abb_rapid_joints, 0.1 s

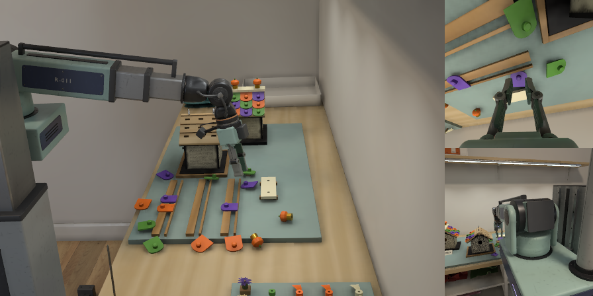R joints 86 81 69 69 -5 -69 -157, 71 -636 69, -6 -20 -98, 95 -31 0, 24. Torso joints 700. Base. Camera -1458 -717 730, 93 8 -36, 6 -100 -5
MoveAbsJ [86.5,80.5,69.4,69.4,-4.7,-69.1,-157.2], vmax, fine, tool0;
g_MoveTo 24.0;
Set_torso [699.9];
Set_base [0.0,0.0,0.0];

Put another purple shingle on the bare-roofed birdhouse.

MoveAbsJ [86.7,80.3,71.6,71.6,-4.7,-68.8,-157.3], vmax, fine, tool0;
Set_base [-0.2,0.1,0.0];
